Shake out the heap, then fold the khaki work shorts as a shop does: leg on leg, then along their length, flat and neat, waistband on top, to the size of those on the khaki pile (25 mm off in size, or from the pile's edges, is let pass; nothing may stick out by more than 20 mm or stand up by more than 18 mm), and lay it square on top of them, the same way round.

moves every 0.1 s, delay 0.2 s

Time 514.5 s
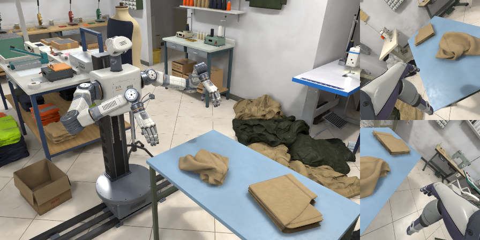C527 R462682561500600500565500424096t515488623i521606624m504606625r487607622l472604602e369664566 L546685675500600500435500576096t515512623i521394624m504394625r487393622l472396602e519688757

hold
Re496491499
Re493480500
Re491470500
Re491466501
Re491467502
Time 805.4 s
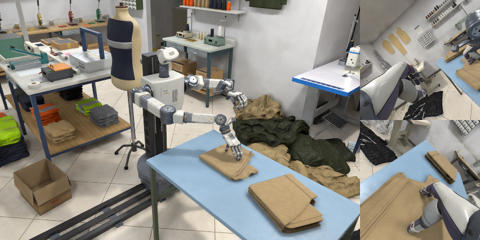C527 R580744616501600499565499424095t515492624i521600626m504602625r487603622l472602604e481695648 L601703692537577448455564563018t515470624i521436625m504437625r487436622l472434609e598705809

R502501501t501502500
Rt500498500
hold
Rt500497500
hold
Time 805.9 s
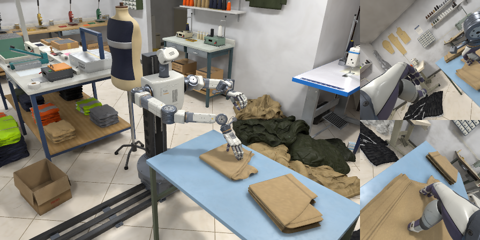C527 R582744617501600499565499424093t515493624i521599626m504602625r487603622l472602604e483695650 L601703692537577448455564563018t515470624i521436625m504437625r487436622l472434609e598705809

R500501500
R500503500m499500500
R500504501
R501503501
R503502502
R505502504m501500500
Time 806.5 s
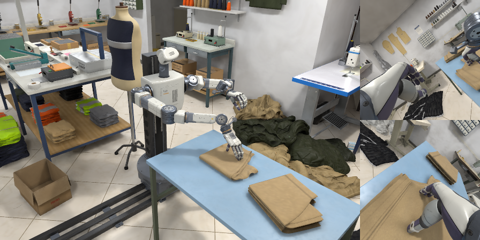C527 R582744617501600499565498424095t515491624i521599626m504602625r487603622l472602604e483695650 L601703692537577448455564563018t515470624i521436625m504437625r487436622l472434609e598705809

R506502506
R507502507
R508501506
R508501507t500501500
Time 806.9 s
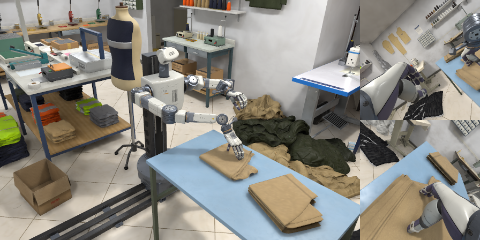C527 R583745618501600499565498424095t515491624i521599626m503603625r487603622l472602604e484695651 L601703692537577448455564563018t515470624i521436625m504437625r487436622l472434609e598705809

R508501507
R508501507
R508500506
R507500505t500499500
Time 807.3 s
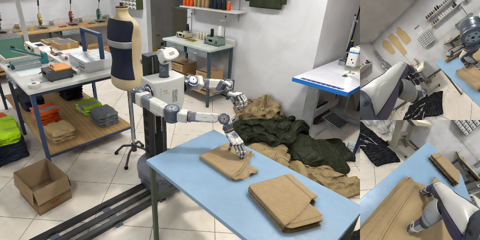C527 R586745621501600499565499424094t515492624i521599626m504603625r487603622l472602604e487695654 L601703692537577448455564563018t515470624i521436625m504437625r487436622l472434609e598705809

R505500504
R504500504
hold
R502500501
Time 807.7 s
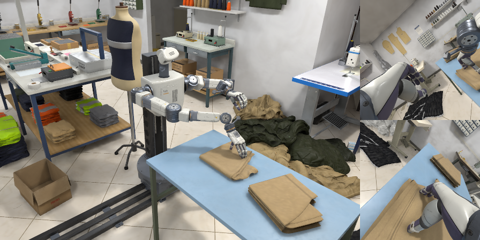C527 R589745623501600499565499424095t515491624i521600626m504602625r487603622l472602604e490695656 L601703692537577448455564563018t515470624i521436625m504437625r487436622l472434609e598705809

hold
hold
hold
R498502502499500499500i500503499
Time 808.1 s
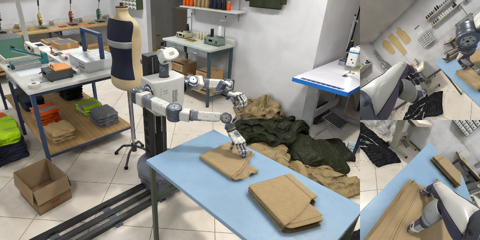C527 R589745623501600499564499424095t515491624i521600626m504602625r487603622l472602604e491695657 L601703692537577448455564563018t515470624i521436625m504437625r487436622l472434609e598705809

R497503504
R497503503e494499494
R498502501e497496497
Ri500503499e499499499
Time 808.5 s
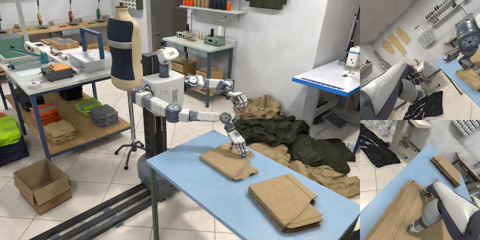C527 R589745624502600498565497424095t515491624i521600626m504603625r487603622l472602604e489696656 L601703692537577448455564563018t515470624i521436625m504437625r487436622l472434609e598705809

hold
Ri500504499
hold
R501502501
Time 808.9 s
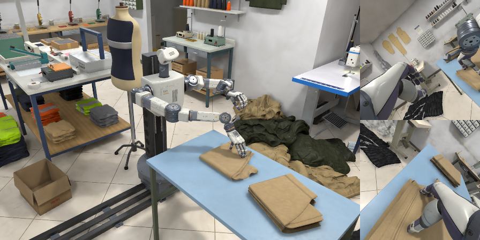C527 R589745624502600498565498424096t515491624i521601626m504603625r487603622l472602604e489695655 L601703692537577448455564563018t515470624i521436625m504437625r487436622l472434609e598705809

R502502502m499499500
R503502503t500501500i500499500
R505501504
R507501505
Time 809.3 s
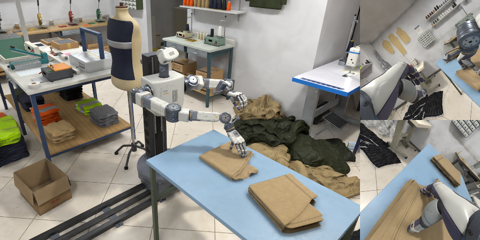C527 R589745625502600498565498424096t514491624i521604625m504603625r487603622l472602604e489695656 L601703692537577448455564563018t515470624i521436625m504437625r487436622l472434609e598705809

R508502507t502501500
R509502508t503503500m501500500
R509501508t503504501i501499501
R509501507
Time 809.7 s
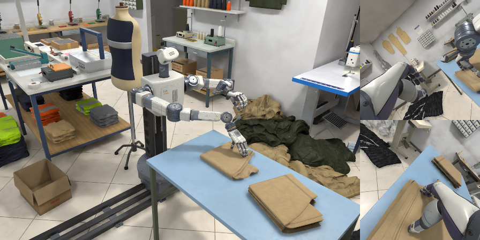C527 R591745626501600498565498424096t514492624i521603625m503602625r487603622l472602604e491695658 L601703692537577448455564563018t515470624i521436625m504437625r487436622l472434609e598705809

R508502506t503502501
R507502505
R505502504
R504502503
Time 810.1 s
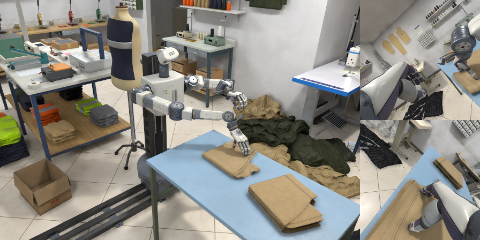C527 R594745629501600498564498424094t515494624i521602625m504602625r487603622l472602604e495695662 L601703692537577448455564563018t515470624i521436625m504437625r487436622l472434609e598705809

hold
Rm500499501
hold
Ri499500500
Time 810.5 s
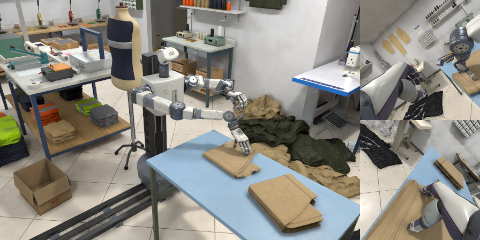C527 R595745630501600498565498424094t516494624i521602625m504602626r487603622l472602604e496695664 L601703692537577448455564563018t515470624i521436625m504437625r487436622l472434609e598705809

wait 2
Rm501500500 B500502500
B500504500
Rt501502500m501500499 B499507500
B499508500
Ri501500500 B500509500
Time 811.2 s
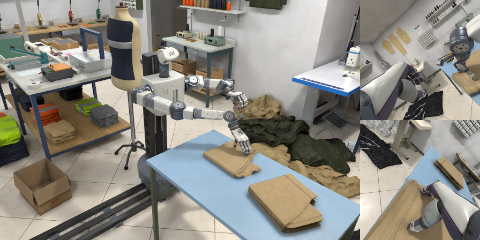C527 R596745630502600498565498424094t516494624i520602625m504602626r487603622l472602604e497695664 L602703692537577448455564563018t515470624i521436625m504437625r487436622l472434609e599705809

R501502500 B499509500
B499510500
B499511500
Rm499500500 B499510500
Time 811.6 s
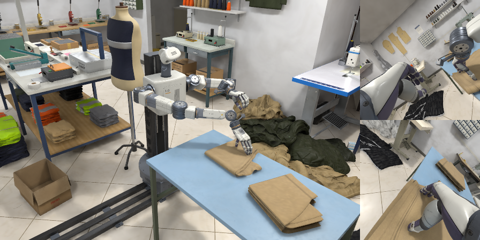C527 R599745633501600498565498424093t515494624i521603625m505602625r487603622l472602604e499695666 L605703695537577448455564563018t515470624i521436625m504437625r487436622l472434609e602705811

B499510500
Rt502501500 B499509500
B499508500
Rt503501500i500499500 B500506500
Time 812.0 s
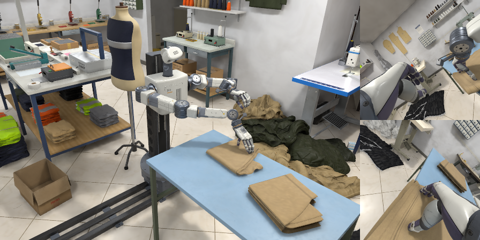C527 R602745635501600498565498424093t515495624i521603625m504602625r487603622l472602604e503695669 L608703697537577448455564563018t515470624i521436625m504437625r487436622l472434609e605705814

B500505500
B500503500
hold
hold
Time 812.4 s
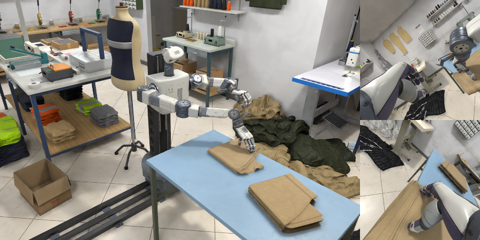C527 R604745637501600498565498424092t516495624i521602625m504602625r487603622l472602604e505695671 L610703699537577448455564563018t515470624i521436625m504437625r487436622l472434609e607705816

hold
Rm501500501
Rt501500500
hold
Rt500500501
hold
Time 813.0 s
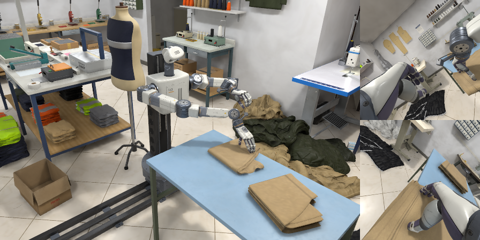C527 R604745637502600498565498424092t517495624i521602625m504602626r487603622l472602604e505695671 L610703699537577448455564563018t515470624i521436625m504437625r487436622l472434609e607705816

Rm500500499
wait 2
R502500501t500500499 Lt500511500i500489500m500489500r500490500l500489500
R503500502 Lt500523500i500477500m500479500r500479500l499478500
R504501503 Lt500529500i500472500m500473501r500472500l497473498
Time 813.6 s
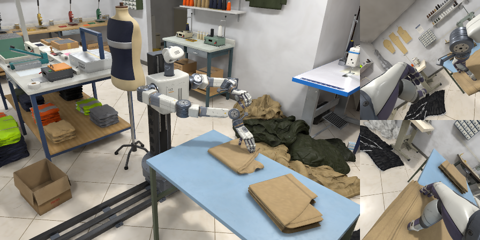C527 R604745637502600498565498424092t516495625i521602625m504602625r487603622l472602604e505695671 L610703699537577448455564563018t515470624i521436625m504437625r487436622l472434609e607705816

R504500503 L501500500i500480500m500479500l500482497
R503497503i500498500 L505501499500502500500r500489499
R502493502499500499500i500498501m500500501 L512502499499504500500r500496499l502498499
R500488501498500498500 L519503498499507499500
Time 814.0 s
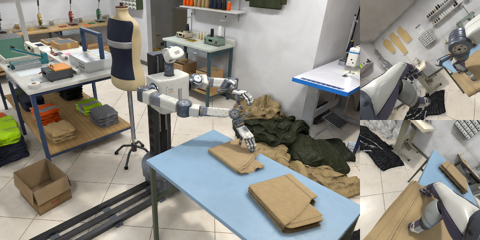C527 R605745638502600498564498424092t515495623i521602625m504602625r487603622l472602604e506695673 L610703699537577448455564563072t515497625i521409626m504410626r487409622l470407608e607705816

R500484501497500498500t500499501i500501500 L524505497498510499500l500497499
R499480503495501497500t499497501 L528507491497513499500
R498478506494501495500t499497501 L530511484496516498500
R495479512492502494500t500498500 L529515478496518498500
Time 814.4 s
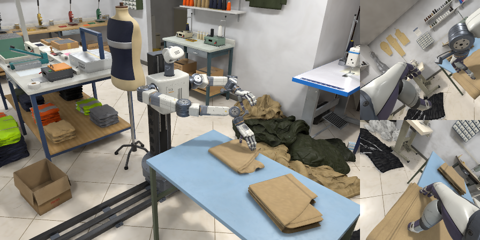C527 R606742639503600497565496424092t516495624i521601626m504603626r487603622l472602604e505693671 L615704699534576445460565565080t515501624i521406626m504406625r487405621l472406607e606701822

R492481514491503493500t500499500i500503499 L526517475495517499500
R492486515493503494500 L520514479495513499500
R494491512495502496500 L514510485496510499500
R495494510496501497500e495493495 L510508489498508499500e503499495
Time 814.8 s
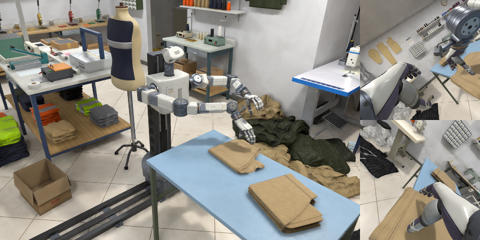C527 R605734642509599488562485423094t515492624i521599626m504602626r487603622l472602604e500690665 L625708692523573436475568569080t515501624i521406626m504406625r487405621l472404607e606702821

R495495509496501497500 L508508491498507500500e504494492
R495495510496501497500 L508508491498506500500
R495497510497501497500 L509508491498505499500
R496498509497501498500 L509508492499505499500e503505489
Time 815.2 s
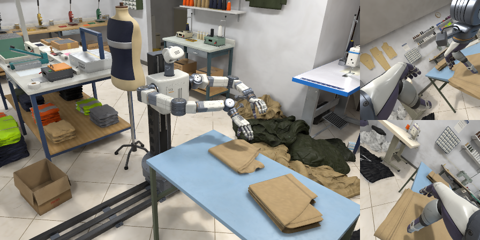C527 R602730646516597479559474423095t515491624i521600626m504602626r487603622l472602604e497687662 L631713686514570430485572568080t515501624i521406626m504406625r487405621l472404607e608702817

R497499508496501498500e498504498 L507509492499505499500e501513491
R497499508496501497500e499506498 L506508493498505500500e500518490
R496500509496501497500e498507498 L506508493498505500500e499523489
R496500509497501497500e498506498 L506508493498506500500e498525488
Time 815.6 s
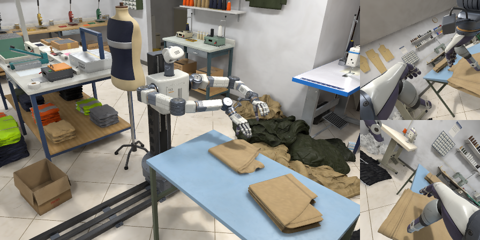C527 R601729650519595475557468424095t515491624i521600626m504602626r487603622l472602604e496687661 L634716682510568428491573568080t515501624i521406626m504406625r487405621l472404607e609703813

R495501512495501497500e499506499 L506510490498507499500e497529483
R492502519492501494500e499511499 L506517483496509499500e495538472
R490506527488501492500e500521500 L506525477495510500500e492546461
R489509531487501491500e503528504 L503530473495512501500
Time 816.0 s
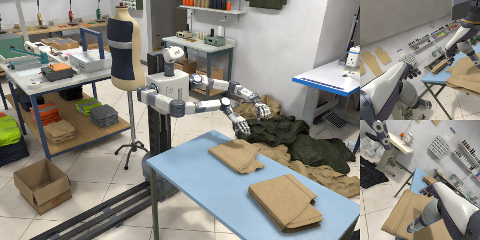C527 R600729653522593469554462425095t515491624i521600626m504602626r487603622l472602604e495690660 L636719679504566425496575566080t515501624i521406626m504406625r487405621l472404607e608712808

R490510530487502491500e504531507 L500531473495512500500
R491510527488502491500e505529509 L496531474495511500500
R492512524489501492500e504532510 L493533475495510500500
R494515520491501494500e502532510 L491534477495508500500
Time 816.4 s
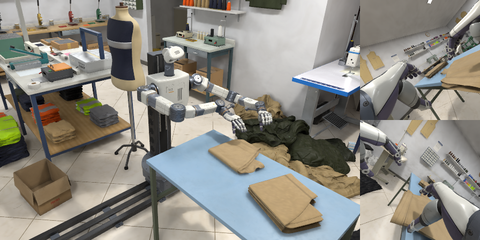C527 R596731662530585457549447431095t515491624i521600626m504602626r487603622l472602604e496698661 L637727671494562422504578562080t515501624i521406626m504406625r487405621l472404607e605728792

R496518516493500496500e500532510 L490532479496506501500
R497519512494500497500e499531510 L489529483497504501500
R498517508496500497500e497528509 L491523487497503501500
R499514505497500498500e497524508 L492518491
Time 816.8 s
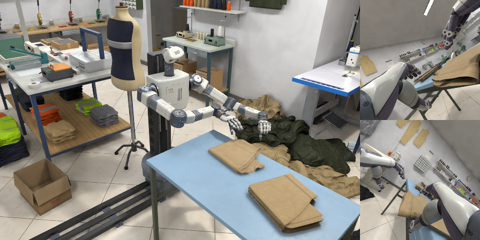C527 R594736671538574445541433439095t515491624i521600626m504602626r487603622l472602604e497711665 L633741661483556419511583555080t515501624i521406626m504406625r487405621l472404607e600737778

R500510503498500498500 L495512493498501500500
R500506502 L497507496
hold
hold
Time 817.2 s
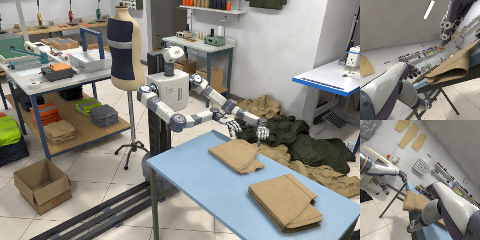C527 R593741673540570441540429442095t515491624i521600626m504602626r487603622l472602604e496720668 L630748657480553418512585552080t515501624i521406626m504406625r487405621l472404607e596740772

hold
R501502497t500505500i500496499m500496499r500495500l500496502e499504501 L498500498
R502504495i500495499e498508502 L496501496
R503508492500501501500t500505500i500498499m500495500r500495500e497512504 L493503493
R504510491500501501500i500501499m500499500r500496500l500497501e498512505 L491504490499499500500
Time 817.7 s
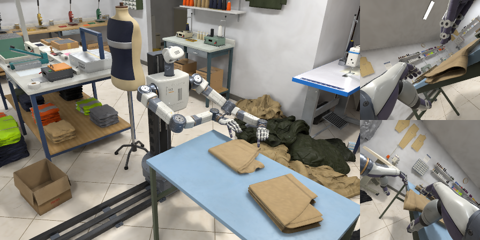C527 R593742673541570441539428442093t515493624i521599626m504602625r487602622l472601604e496720668 L630749656480553417512585551080t515501624i521406626m504406625r487405621l472404607e596740771

R506512488501502501500t500508501i500497500m500496500 L489504487498499501500
R508513485t500502500i500498500m500497500l501500500 L487504484
R509511483501502500500t500508501i500496501l500500501 L486503482498499501500
R509509482t500498499i500501500 L486502480
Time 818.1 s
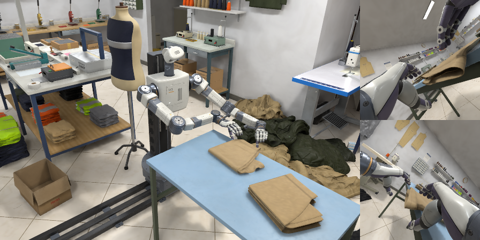C527 R595745670539570441539429441083t515499625i521595625m504597625r487596621l472596606e495725669 L627750653481552417512585551080t515501624i521406626m504406625r487405621l472404607e594742769

R510505483500501500500 L487501480499499500500
R510504482 L489500479499499500500
R511502482t500498500 L490500479499499500500
R510502482e504494500 L491500479
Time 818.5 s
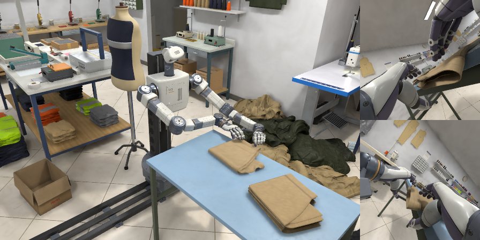C527 R598749664538571440538430440077t515502625i521593626m504595625r487595621l472595607e495725671 L622751646481550416511586549080t515501624i521406626m504406625r487405621l472404607e591744764

R509501485 L492500481499499500500
R508501487 L494500484
R506500490 L496500487
R504500492 L498500491
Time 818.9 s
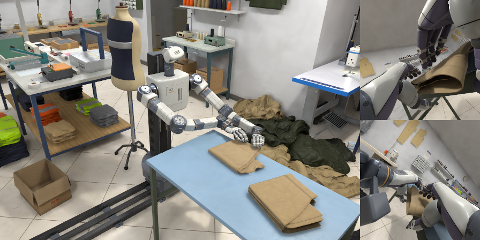C527 R602750656537571440538429440081t515499624i521595625m504595625r487595621l472594607e497723671 L618751637482549415510587548080t515501624i521406626m504406625r487405621l472404607e589743757

R503500496
L499499498
hold
L500500500
